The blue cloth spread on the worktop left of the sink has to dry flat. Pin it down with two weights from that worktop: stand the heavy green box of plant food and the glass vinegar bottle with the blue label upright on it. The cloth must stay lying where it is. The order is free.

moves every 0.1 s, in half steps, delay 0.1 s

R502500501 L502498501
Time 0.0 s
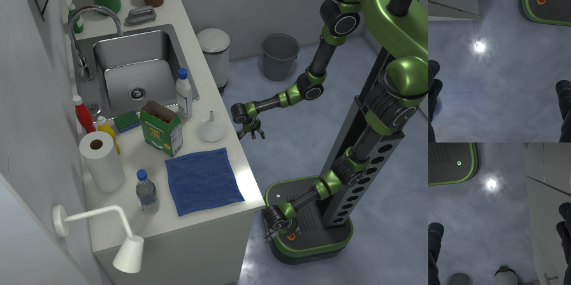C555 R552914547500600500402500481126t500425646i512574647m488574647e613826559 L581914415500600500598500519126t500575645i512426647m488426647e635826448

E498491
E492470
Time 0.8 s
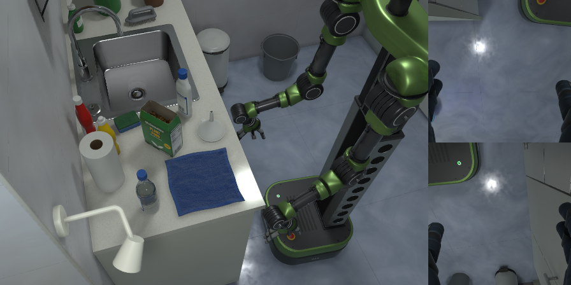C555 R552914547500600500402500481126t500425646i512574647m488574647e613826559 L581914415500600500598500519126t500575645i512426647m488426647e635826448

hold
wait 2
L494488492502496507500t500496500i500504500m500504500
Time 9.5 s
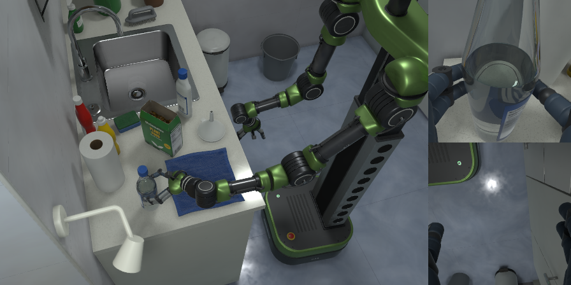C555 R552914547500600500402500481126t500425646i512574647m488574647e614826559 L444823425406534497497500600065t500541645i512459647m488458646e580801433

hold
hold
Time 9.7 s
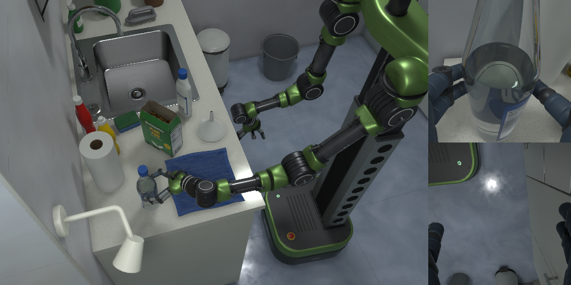C555 R552914547500600500402500481126t500425646i512574647m488574647e614826559 L444823425406535497497500600065t500541645i512459647m488458646e580801433

hold
hold
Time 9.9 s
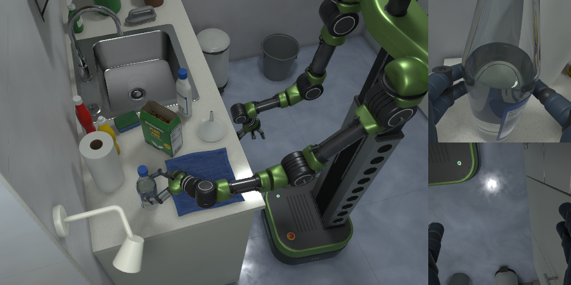C555 R552914547500600500402500481126t500425646i512574647m488574647e614826559 L444823425406535497497500600065t500541645i512459647m488458646e580801433

L505492503
hold
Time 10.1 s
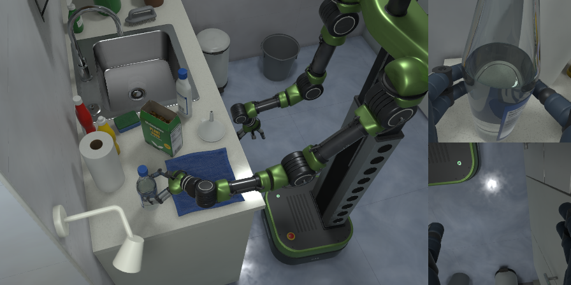C555 R552914547500600500402500481126t500425646i512574647m488574647e614826559 L444823425406535497497500600065t500541645i512459647m488458646e580801433

L503492503
hold
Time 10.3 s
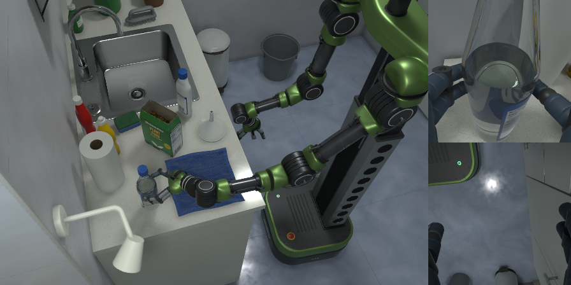C555 R552914547500600500402500481126t500425646i512574647m488574647e614826559 L444823425406535497497500600065t500541645i512459647m488458646e580801434

hold
L515490504
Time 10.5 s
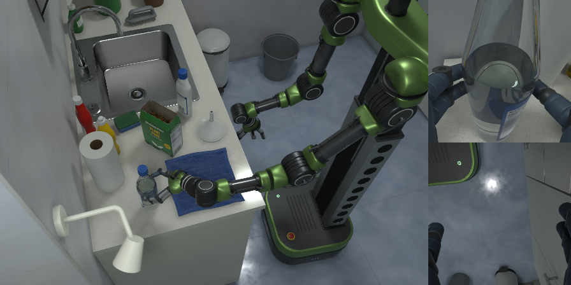C555 R552914547500600500402500481126t500425646i512574647m488574647e614826559 L444823425406535497497500600065t500541645i512459647m488458646e580801434

L530486506
L549484511
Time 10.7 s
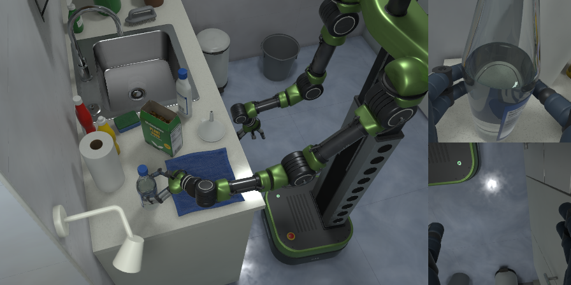C555 R552914547500600500402500481126t500425646i512574647m488574647e614826559 L444822425406535497497500600065t500541645i512459647m488458646e581802434

L565484513
L584484518
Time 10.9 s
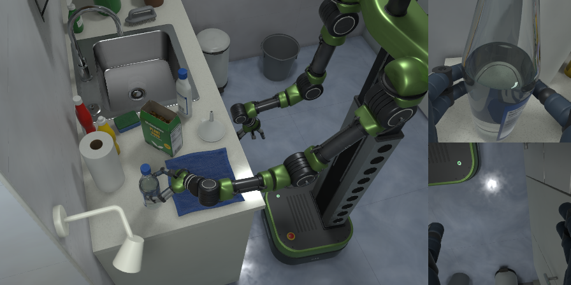C555 R552914547500600500402500481126t500425646i512574647m488574647e614826559 L447821426406535497497500600065t500541645i512459647m488458646e584805435

L598486520
L608488522
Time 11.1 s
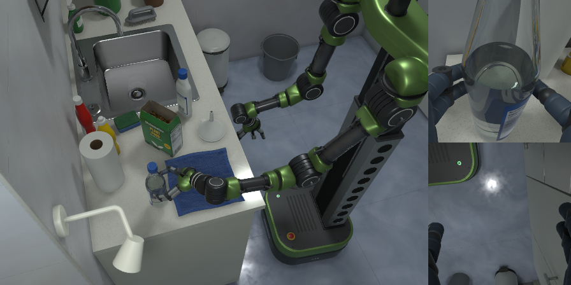C555 R552914547500600500402500481126t500425646i512574647m488574647e614826559 L454820427406535497497500600065t500541645i512459647m488458646e590809436

L610492523
L604498523
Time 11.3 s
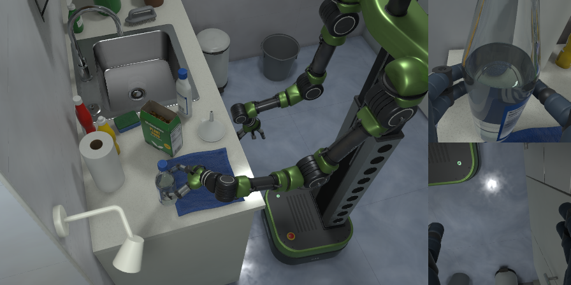C555 R552914547500600500402500481126t500425646i512574647m488574647e614826559 L463820429406535497497500600065t500541645i512459647m488458646e598815438

L590506519
L567518513
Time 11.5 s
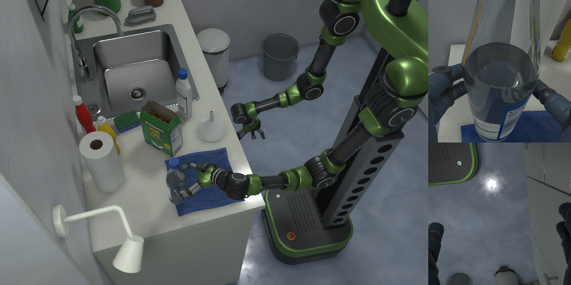C555 R552914547500600500402500481126t500425646i512574647m488574647e614826559 L473820431406535497497500600065t500541645i512459647m488458646e607819441

L544530507
L524534504
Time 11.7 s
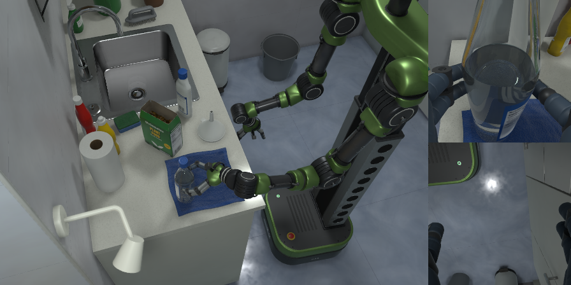C555 R552914547500600500402500481126t500425646i512574647m488574647e614826559 L480821432406535497497500600065t500541645i512459647m488458646e613821442

L512532503
L506524502
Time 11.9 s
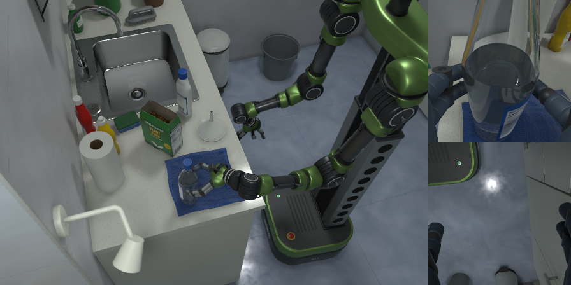C555 R552914547500600500402500481126t500425646i512574647m488574647e613826559 L482825433406535497497500600065t500541645i512459647m488458646e616822443

L505518503
L504508501
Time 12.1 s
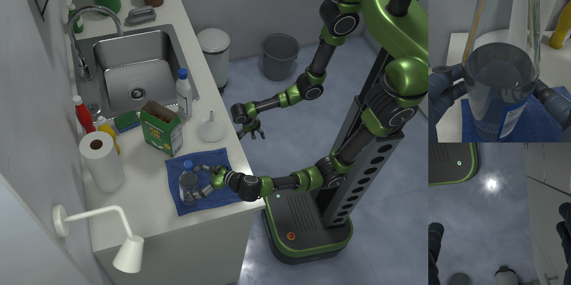C555 R552914547500600500402500481126t500425646i512574647m488574647e613826559 L482828433406534497497500600065t500541645i512459647m488458646e616823443

L504502501
L504498501
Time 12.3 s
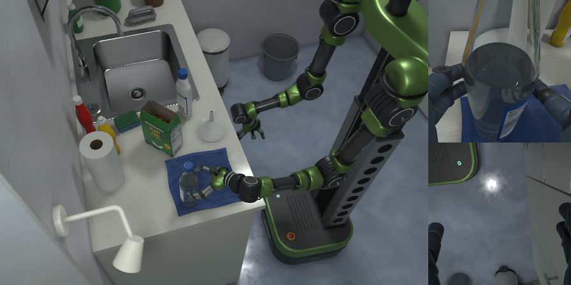C555 R552914547500600500402500481126t500425646i512574647m488574647e614826559 L482829433406534497497500600065t500541645i512459647m488458646e617823443

hold
hold
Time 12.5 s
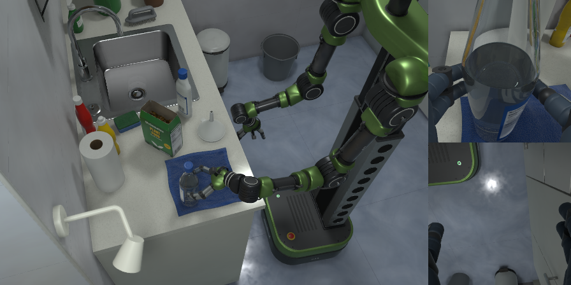C555 R552914547500600500402500481126t500425646i512574647m488574647e614826559 L482829433406534497497500600065t500541645i512459647m488458646e617823443

L502500501t500476495i500520497m500521497
Lt500492499i500507499m500507499
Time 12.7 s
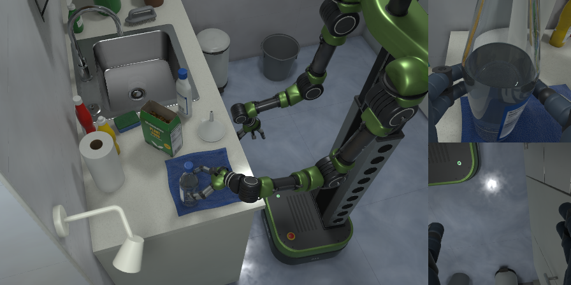C555 R552914547500600500402500481126t500425646i512574647m488574647e613826559 L482829433406534497497500600065t500541645i512459647m488458646e617823443

Lt500501500i500499500m500499500
Lt500502500i500498500m500498500
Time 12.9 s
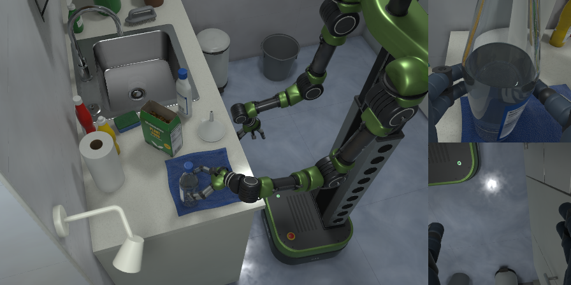C555 R552914547500600500402500481126t500425646i512574647m488574647e613826559 L482829433406534497497500600066t500541645i512459647m488458646e617823443

Lt500503500i500497500m500497500
Lt500503500i500496500m500496500
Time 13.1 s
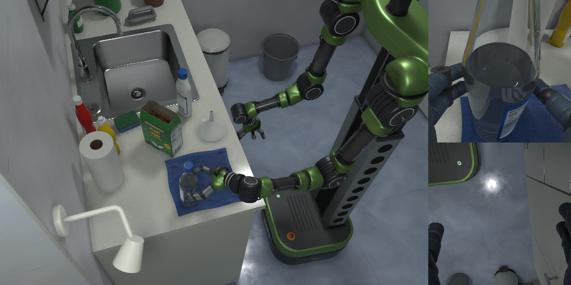C555 R552914547500600500402500481126t500425646i512574647m488574647e613826559 L482829433406534497497500600070t500543645i512457647m488456646e617823443

Lt500513500i500488500m500488500
Lt500518500i500483500m500483500
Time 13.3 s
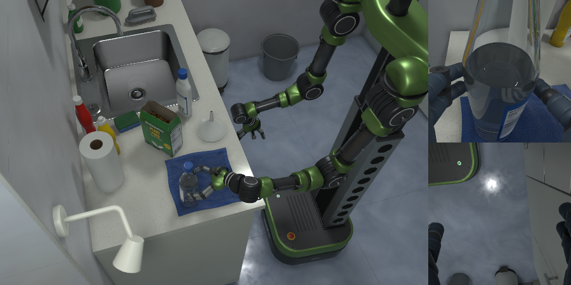C555 R552914547500600500402500481126t500425646i512574647m488574647e613826559 L482829433406534497497500600073t500545645i512455647m488455646e617823443

Lt500515500i500486500m500487500
hold
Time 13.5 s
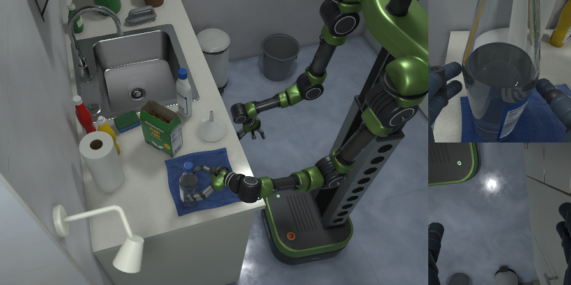C555 R552914547500600500402500481126t500425646i512574647m488574647e613826559 L482829433406534497497500600091t500554645i512447647m488446647e617823443

hold
hold
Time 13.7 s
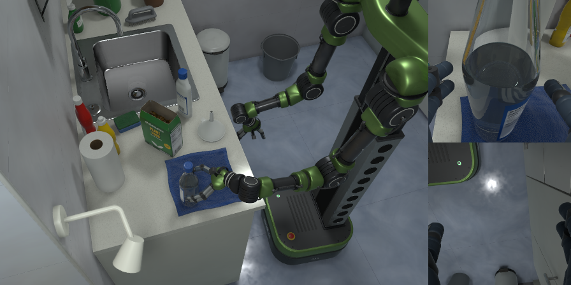C555 R552914547500600500402500481126t500425646i512574647m488574647e613826559 L482829433406534497497500600105t500562645i512439647m488439647e617823443

L504496501t500501501
L514494502
L526488503
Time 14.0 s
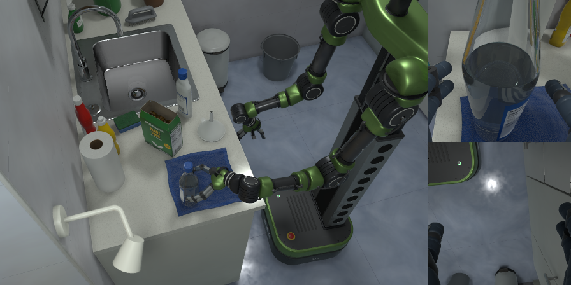C555 R552914547500600500402500481126t500425646i512574647m488574647e613826559 L482829433406534497497500600106t500562645i512439647m488439647e617823443

L547482502
L564476500
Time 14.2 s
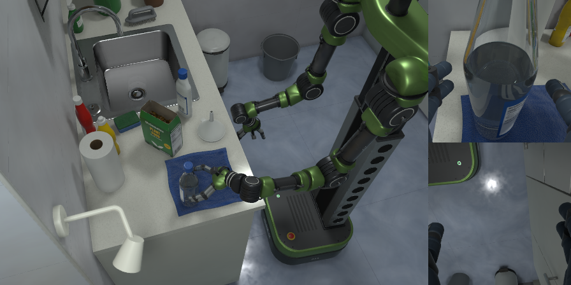C555 R552914547500600500402500481126t500425646i512574647m488574647e613826559 L484829433406534497497500600107t500563646i512439647m488439647e618823444

L582472495
L594466488
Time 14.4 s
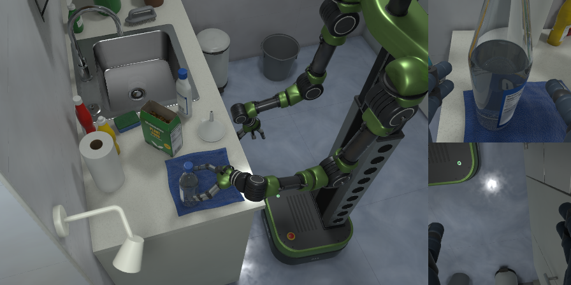C555 R552914547500600500402500481126t500425646i512574647m488574647e613826559 L489827433406534497497500600107t500563646i512439647m488439647e622824445

L601464477
L601464469
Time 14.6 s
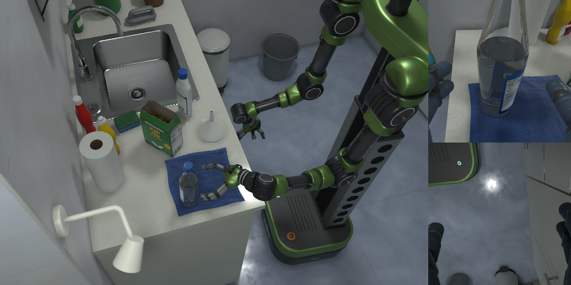C555 R552914547500600500402500481126t500425646i512574647m488574647e613826559 L497824432406534497497500600107t500563646i512439647m488439647e628825446

L598466459
L593470454
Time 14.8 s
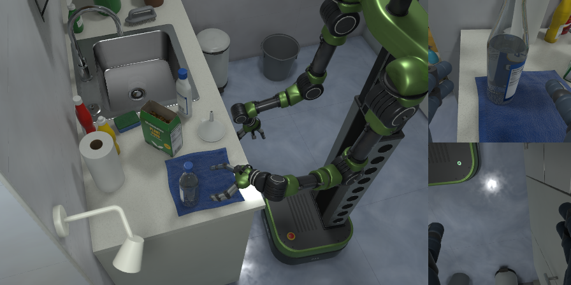C555 R552914547500600500402500481126t500425646i512574647m488574647e613826559 L506821429406534497497500600107t500563646i512439647m488439647e634826448

L580474455
L566478460
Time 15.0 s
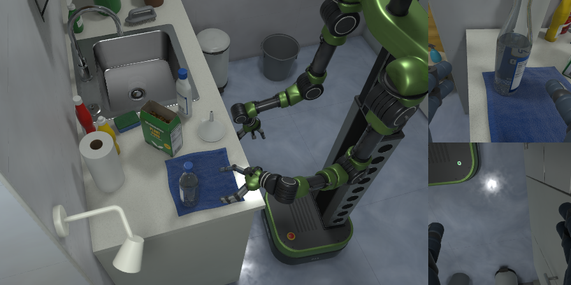C555 R552914547500600500402500481126t500425646i512574647m488574647e613826559 L515818425406534497497500600107t500563646i512439647m488439647e639826450

L550484468
L535488476
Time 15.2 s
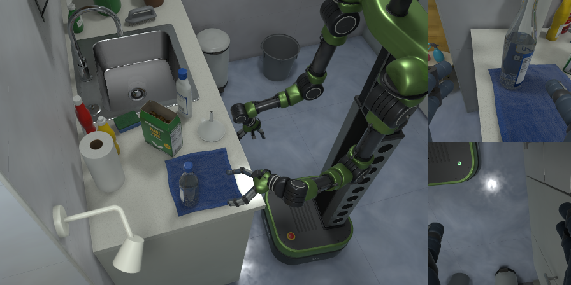C555 R552914547500600500402500481126t500425646i512574647m488574647e613826559 L521816422406534497497500600107t500563646i512439647m488439647e641827451

L520494487
hold
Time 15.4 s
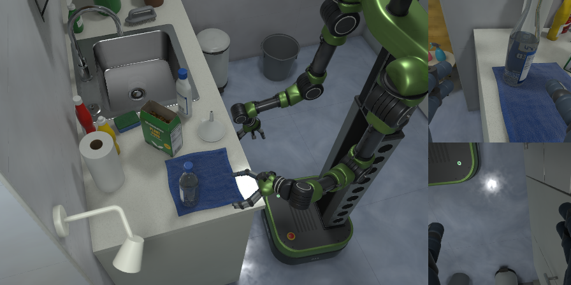C555 R552914547500600500402500481126t500425646i512574647m488574647e613826559 L525815419406534497497500600107t500563646i512439647m488439647e642827452

hold
L502498501
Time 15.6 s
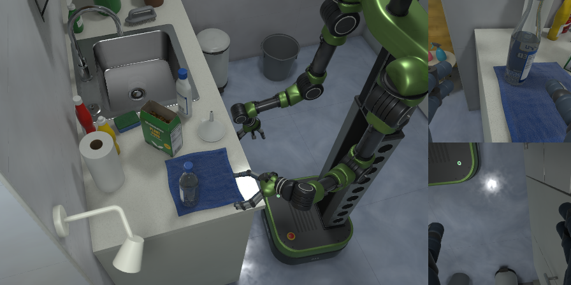C555 R552914547500600500402500481126t500425646i512574647m488574647e613826559 L525815418406534497497500600107t500563646i512439647m488439647e642827452

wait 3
L502500501
L500500500
hold
